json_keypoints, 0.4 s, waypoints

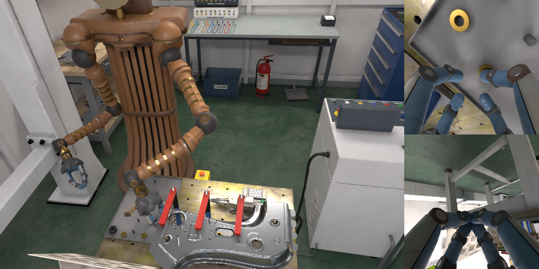R 467 -280 -6, 58 58 -58, -7 74 67, 6, tips 0 -14 178, 11 -2 178, 1 11 178, -10 -1 179. L 678 239 36, 0 29 -96, 2 -96 -29, 47, tips 0 33 179, 33 0 179, 0 -33 179, -33 0 179. Base. Camera 1513 615 1233, -78 -12 -62, -12 99 -5
{"right": {"points": [397.1, -349.0, 62.9, 467.5, -289.3, -14.8, 465.8, -270.2, 2.6], "thumb": [0.0, -14.3, 178.1], "index": [11.3, -2.2, 178.5], "middle": [1.0, 11.3, 178.4], "ring": [-10.3, -0.8, 179.0]}, "left": {"points": [677.0, 204.2, 150.4, 678.1, 207.3, 25.9, 677.0, 271.0, 45.3], "thumb": [0.0, 33.3, 178.7], "index": [33.2, -0.3, 178.6], "middle": [-0.1, -32.9, 178.6], "ring": [-33.3, 0.3, 178.6]}, "base": [0.0, 0.0, 0.000]}

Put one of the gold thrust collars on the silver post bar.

{"right": {"points": [397.2, -349.2, 62.8, 467.5, -287.2, -12.9, 466.1, -272.5, 0.6], "thumb": [0.0, -12.1, 176.9], "index": [7.2, -2.2, 176.4], "middle": [0.7, 7.7, 176.5], "ring": [-6.2, 0.0, 176.6]}, "left": {"points": [683.7, 200.2, 171.8, 683.7, 202.4, 46.8, 683.0, 269.0, 67.4], "thumb": [0.0, 34.8, 179.3], "index": [33.3, -0.3, 178.6], "middle": [-0.1, -33.2, 178.7], "ring": [-33.1, 0.3, 178.6]}, "base": [0.0, 0.1, 0.000]}
